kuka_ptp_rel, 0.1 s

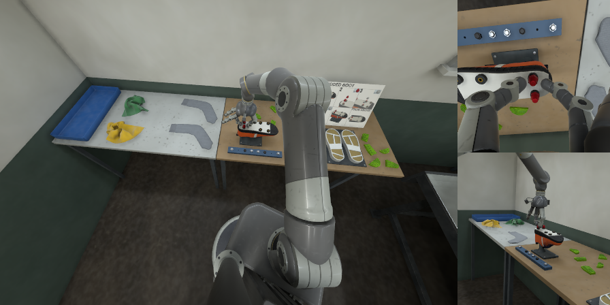R joints -29 53 11 74 -28 62 -77, 608 387 190, 0 0 -100, -21 98 0, 24, tips 0 -25 175, 30 127 155, 0 23 178, -30 126 155. Torso joints 882. Camera -1 187 934, 44 23 -87, 45 -89 0

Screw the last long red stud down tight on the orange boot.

PTP_REL {A1 1.04, A2 0.16, A3 1.67, A4 0.08, A5 -1.69, A6 0.21, A7 -11.11}
GRIP(23.3)
